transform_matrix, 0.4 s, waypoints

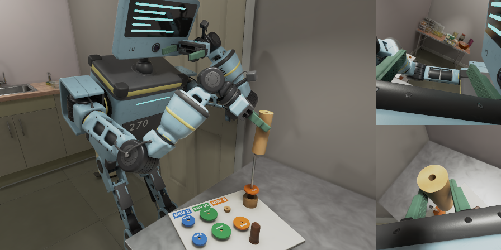R 617 63 339, 57 52 -64, 67 -74 0, 38. L 303 11 533, 15 -98 -14, -98 -17 13, 110. Base. Camera 915 -541 580, -67 65 -35, 70 71 -1
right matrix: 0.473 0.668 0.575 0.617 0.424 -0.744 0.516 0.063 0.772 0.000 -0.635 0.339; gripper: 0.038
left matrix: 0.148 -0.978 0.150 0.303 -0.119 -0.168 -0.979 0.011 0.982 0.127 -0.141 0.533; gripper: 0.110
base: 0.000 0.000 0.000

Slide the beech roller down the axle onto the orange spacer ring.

right matrix: 0.479 0.668 0.569 0.591 0.422 -0.744 0.518 0.096 0.769 -0.008 -0.639 0.328; gripper: 0.031
